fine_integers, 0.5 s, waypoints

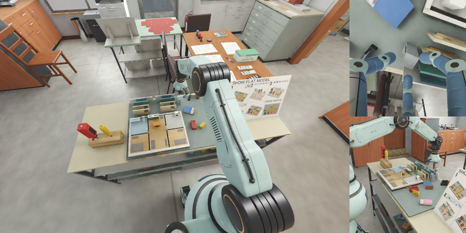R 655 57 107, -1 0 -100, 22 98 0, 45, tips 0 -31 147, 26 16 147, -26 15 147. Base. Camera 39 198 774, 55 -9 -83, -17 -99 0
65537,5658,10708,-3418,-31148,-6,4511,0,-3082,14659,2617,1560,14665,-2619,1540,14652,0,0,0

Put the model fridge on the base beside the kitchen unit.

65726,5940,8007,-2189,-31396,6,4482,0,-3068,14657,2642,1598,14690,-2642,1547,14660,-3,-9,0
